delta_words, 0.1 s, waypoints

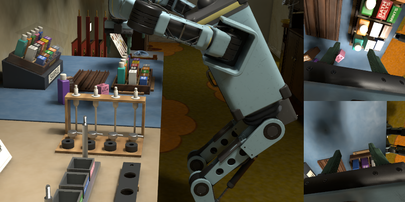R -67 354 2096, 0 100 1, 100 0 -4, 70. L -119 360 1738, 0 100 1, 100 0 -4, 70. Base. Camera 525, 1 31 95, 100 -4 0

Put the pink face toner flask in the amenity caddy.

R right 0 tipaway 0 L left 13 up 5 near 98 tipnear 1 ccw 1 open 1 B500500500
